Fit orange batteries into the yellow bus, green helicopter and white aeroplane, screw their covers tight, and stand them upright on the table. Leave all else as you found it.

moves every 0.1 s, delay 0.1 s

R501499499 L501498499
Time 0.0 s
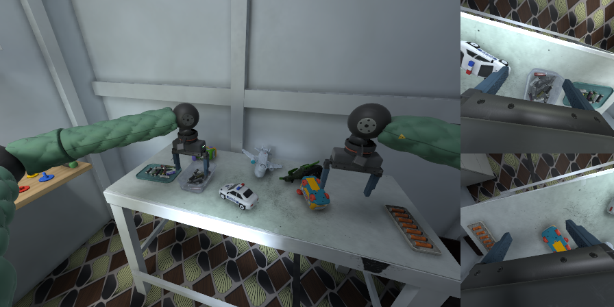C528 R588592362500600500404500529110e680555276 L465601401500600500404500530110e353562346 E517528

R501497499 L501496499
R500492499e499496503 L500492499e504496503
R500486498e498489503 L500486498e504488503
R500480498e499483503 L500479498e504482504
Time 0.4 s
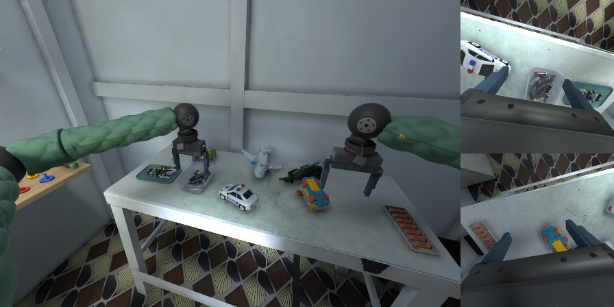C529 R588593361500600500404500529110e680555276 L465602401500600500404500530110e353562346 E517528

R501476498e498481503 L501474498e505480504
R501471499e498478504 L501471499e505478505
R501472499e498479504 L501472499e505478504
R500476499e498480503 L500475499e505479503
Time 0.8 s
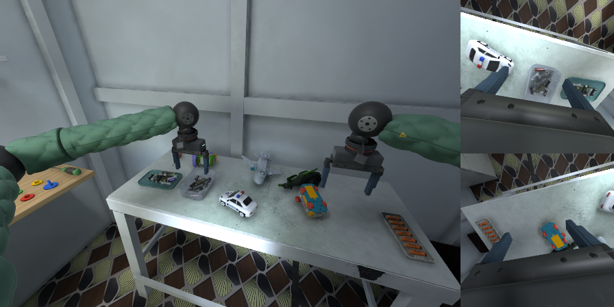C528 R588591361500600500404500529110e680554276 L465600401500600500404500530110e353561346 E517528

R500477499e498480503 L500476499e505479503
R501477499e498480503 L501477499e504479503
R501476498e499480503 L501476498e505480504
R501477498e499480502 L501477498e505481504
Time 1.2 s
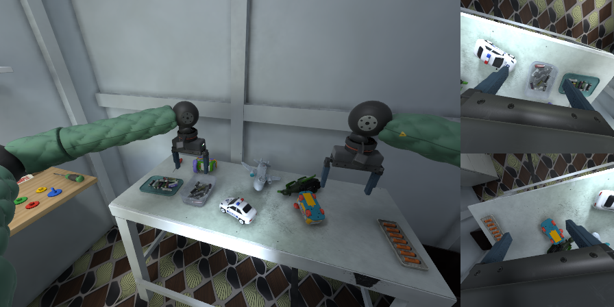C528 R588591361500600500404500529110e680554276 L465600401500600500404500530110e353561346 E517528

R501477499e498481504 L500477499e504481504
R500477499e498481504 L500477499e504480504
R500479499e498483504 L501478499e505482504
R501480498e499483503 L501479498e505483504
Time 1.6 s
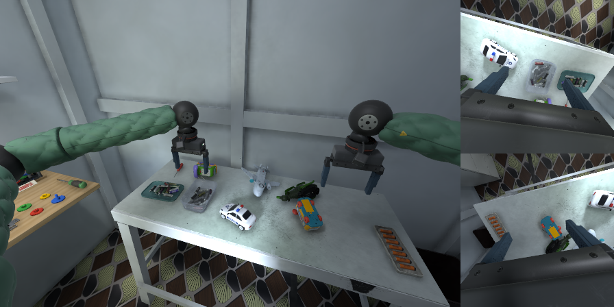C528 R588591361500600500404500529110e680554276 L465599401500600500404500530110e353561346 E517528

R501479499e499481503 L501478498e505481504
R501482498e498482503 L500481498e504481503
R500488498 L500487499
Re498497504 Le504494504
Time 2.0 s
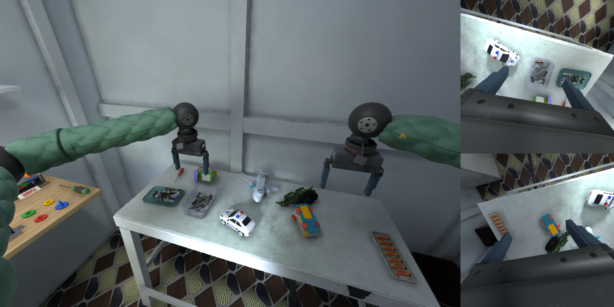C528 R588592361500600500404500530110e680555276 L465601401500600500404500530110e352562345 E517528

hold
hold
hold
hold
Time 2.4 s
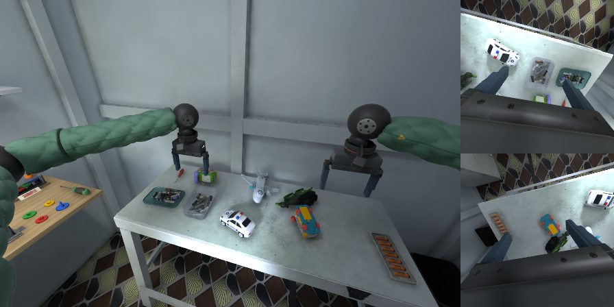C528 R588593361500600500404500529110e680555276 L465601401500600500404500530110e352562345 E517528

R497501496499501507500
R494506494498502516500
R492509492497505525500
R490508491496507532500
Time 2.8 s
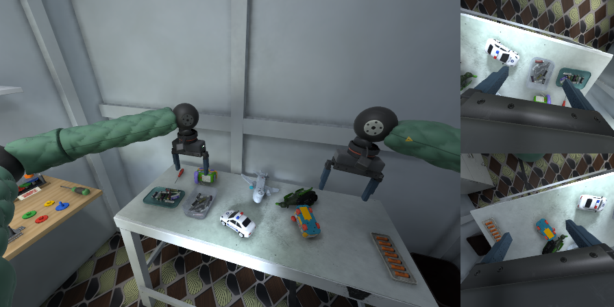C528 R586595359479598497408481533110e683562270 L465601401500600500404500530110e353561345 E517528

R492502493497510535500
R496495497498513537500e513531462
R502488501498516537500
R509482504499518536500
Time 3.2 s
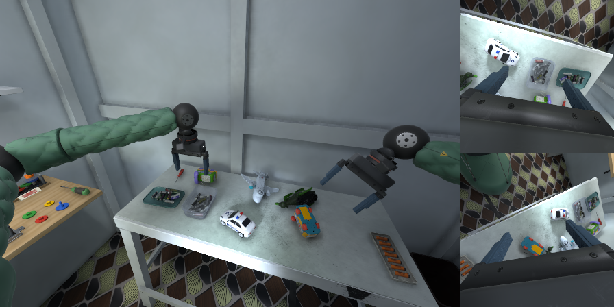C528 R583594358432574502437440549110e689574253 L465601401500600500404500530110e352561345 E517528

R514479508499520534500
R515478511500522532500
R503478512501522531500
R489479512502521528500e499521483
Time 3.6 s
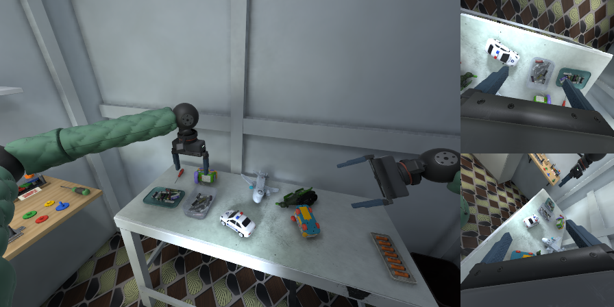C528 R587586363410536527487422561110e692583236 L465601401500600500404500530110e352562346 E517528

R487481512501521527500e498520487
R492483511499522526500
R501488511497524524500
R508493510496525523500
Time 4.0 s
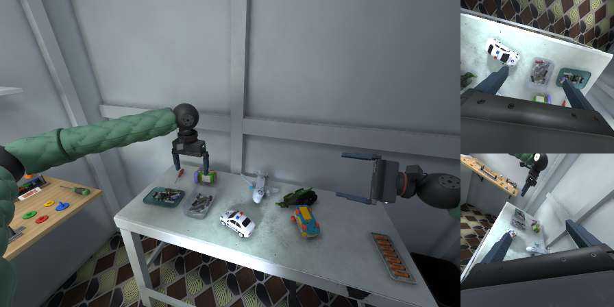C528 R585580369417503556537428558110e692590228 L465601401500600500404500530110e352562346 E517528

R515498507494525521500
R518502506492524520500
R517500508491521517500
R513497510490517513500
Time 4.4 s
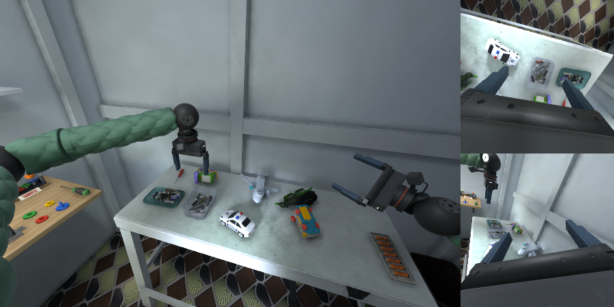C528 R592580373442491581573450546110e691593222 L465601402500600500404500530110e352562346 E517528

R508492511491512509500e505473514
R504490511491508506500e504474516
R502490510491506504500e503474517
R505491509490506503500e502470517
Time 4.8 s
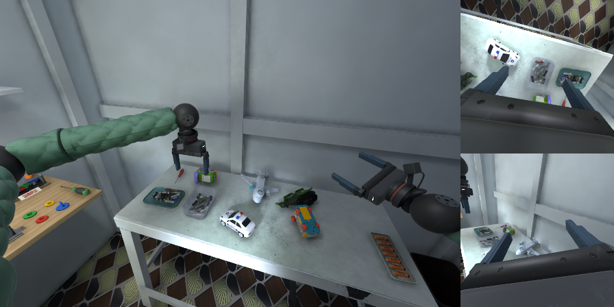C528 R595577378455497589584464541110e694581226 L465601402500600500404500530110e352562346 E517528

R507495508488506502500e502469515
R509497506487507501500e502470512
R511499503485507500500e501469510
R511502499484507500500
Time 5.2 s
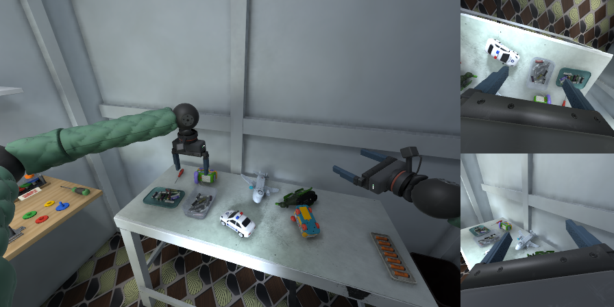C528 R599576381464514592589474538110e695567229 L465601401500600500404500530110e352562346 E517528

R511504496484506499500
R511506493482505499500
R510506489482505499500
R510508488481505498500
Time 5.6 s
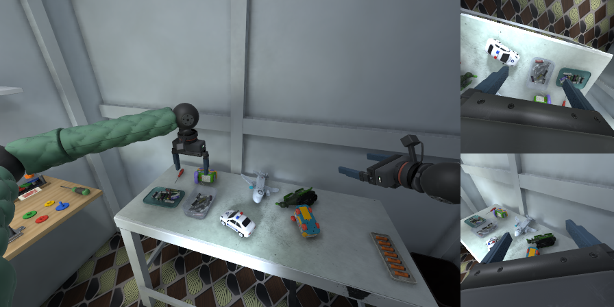C528 R603579378472537589592482536110e695555229 L465601401500600500404500530110e352562346 E517528

R511510489478505497500
R513510491474507496500
R514510491470509494500
R512506487467508493500e491478536
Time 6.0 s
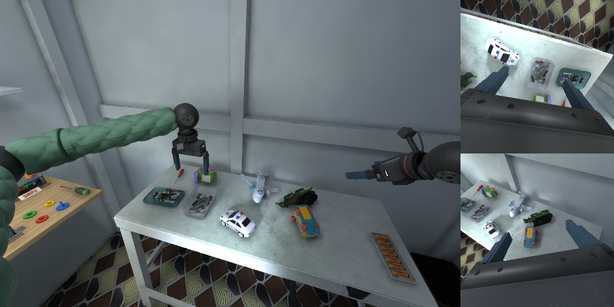C528 R609584375484568571594489532110e694546234 L465601402500600500404500530110e352562346 E517528

R509499479465506492500
R506491472466504492500
R503483468469502493500
R501479469473500495500
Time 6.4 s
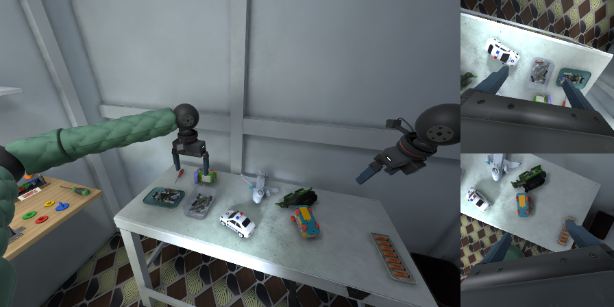C528 R612581363496595531595494530110e690536245 L465602401500600500404500530110e352562345 E517528

R499481474479499496500
R499488484487500497500
R500494494
R501498498499500500500
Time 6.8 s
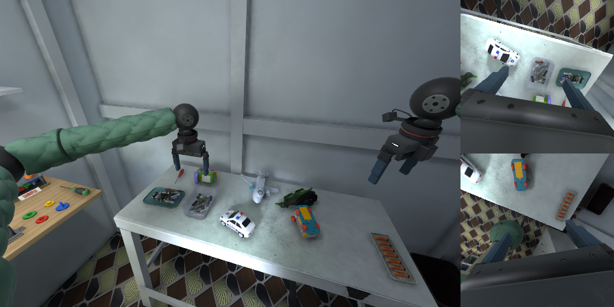C528 R612576357500599511595497532110e688531249 L465602401500600500404500530110e352562345 E517528

hold
hold
B502499500
B506498500
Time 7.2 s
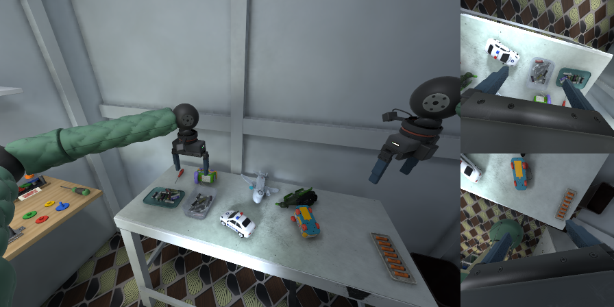C528 R612576356500599510595497532110e688531249 L465601401500600500404500530110e352562346 E517528

B512495501
B518493501
B524491501
B528489501
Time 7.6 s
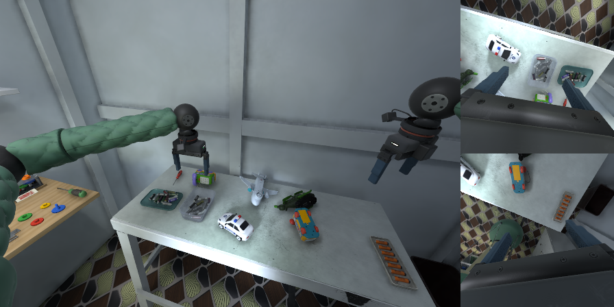C528 R613576357500599510595497532110e688532250 L465602402500600500404500530110e353562347 E517528

B531488502
B532488502
B532487501
B531487501
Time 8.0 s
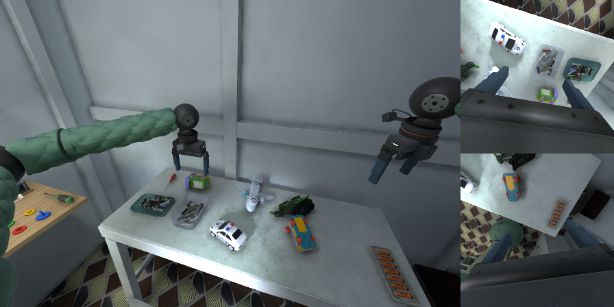C528 R612576356500599510595497532110e688531249 L465602401500600500404500530110e352562345 E517528

R500499498 B529489501
B526490501
B521492501
B516494501
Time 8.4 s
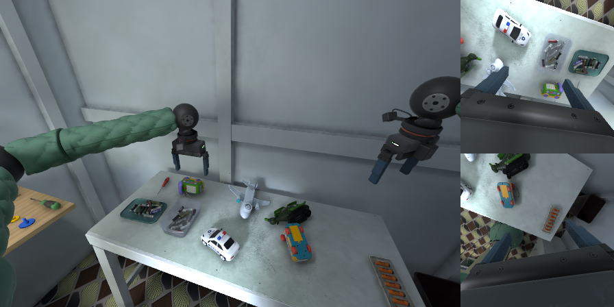C529 R612576356499599510595497532110e687531248 L465602401500600500404500530110e352562345 E517528

B510497501
hold
hold
hold
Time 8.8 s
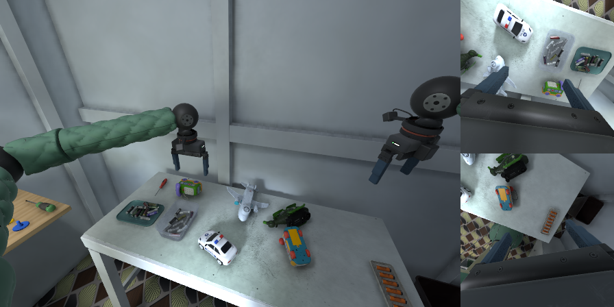C529 R612576356500599510595497532110e688531248 L465601401500600500404500530110e352561345 E517528

hold
hold
hold
hold
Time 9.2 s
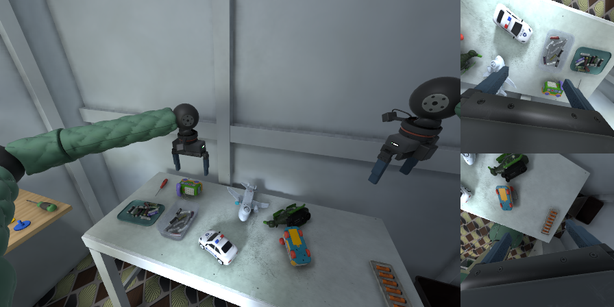C528 R612576357499599510595497532110e688532249 L465602401500600500404500529110e352562346 E517528

hold
hold
E493510
E480529
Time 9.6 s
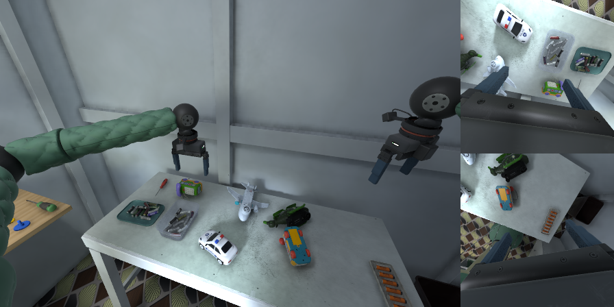C529 R611576357499599510595497532110e688531250 L464601401500600500404500529110e352561345 E517528

E469546
E469546
R500499499
hold
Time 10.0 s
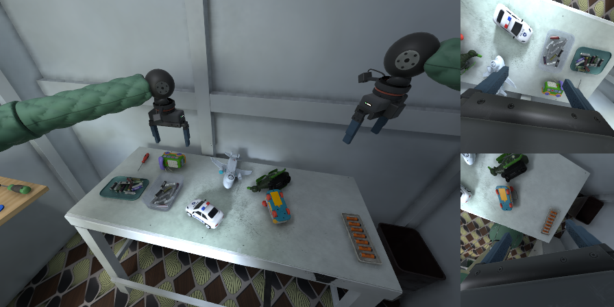C539 R596572370498599510590497543110e684527273 L444597397500600500402500518110e339558328 E510538

hold
hold
hold
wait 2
L492506506500499500461
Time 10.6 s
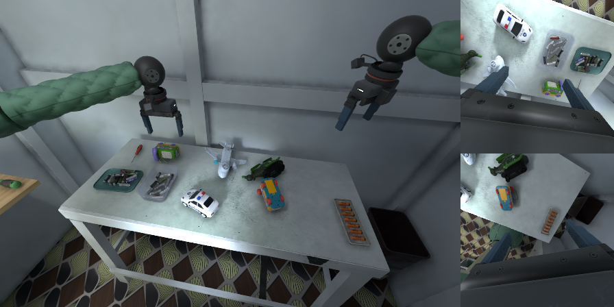C540 R594572371498599510590497544110e683527275 L442597396500600500401500517110e338557326 E509539

L482513515500498500460
L472521524500498500460
L465525530500497500460
L462529533500497500462
